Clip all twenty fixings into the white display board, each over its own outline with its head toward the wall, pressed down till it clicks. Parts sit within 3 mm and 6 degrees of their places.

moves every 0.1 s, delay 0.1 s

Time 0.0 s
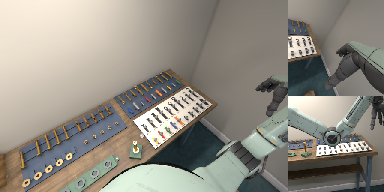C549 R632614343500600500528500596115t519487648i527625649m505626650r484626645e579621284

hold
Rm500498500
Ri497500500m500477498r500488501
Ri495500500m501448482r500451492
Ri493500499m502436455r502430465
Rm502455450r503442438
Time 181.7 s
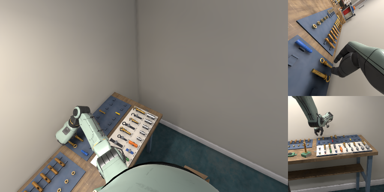C549 R381712341466592519443495418009t519537649i521577651m508552590r487548580e466646292

R497503500
hold
hold
hold
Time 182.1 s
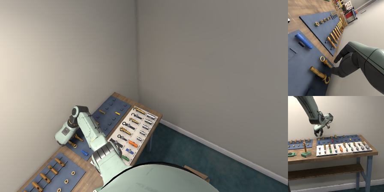C549 R379713341465592517446495416009t519537649i521577651m508552590r487548580e464645293

hold
R500507500
R501514500
R501515500
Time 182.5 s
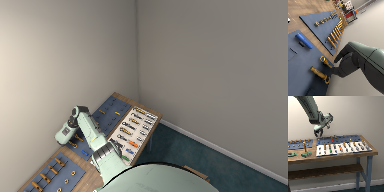C549 R379715341465592517446495416009t519537649i521577651m508552590r487548580e464644294

R500512500t500502500i500496500
R500508500t500505500i501493500
R500504500t500505500i501493500
Rt500506500i501493500
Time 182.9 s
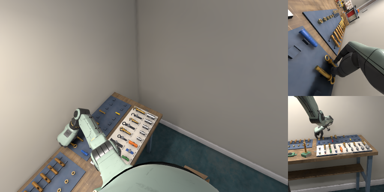C549 R379720341465592517446495416003t519540649i521572651m508552590r487548580e463643295

Rt500505500i501493500
Rt500506500
Rt501505498i501493497m500500499r500500499
Rt501509496i501489495m500500497r500500497
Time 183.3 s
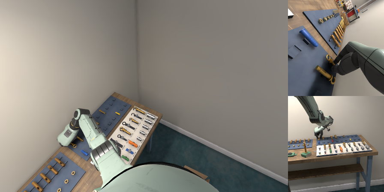C549 R379720341465592517446495416000t519543650i522568652m508552590r487548580e463643295

Rt501513495i502485494m500500496r500500496
Rt502513496m500500496r500500496
Rm500500496r500500497
R501498500500501500500t502513496i502487495m500500496r500500497
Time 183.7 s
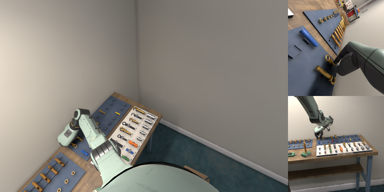C549 R379720341465592517446495416000t519543649i522566651m508552585r487548575e463643295

R504490500500504500500m500500496r500500497
R508482500500508500500m500500496r500501497
R513481500500513499500m500500496r500501497
R516485499500517500500
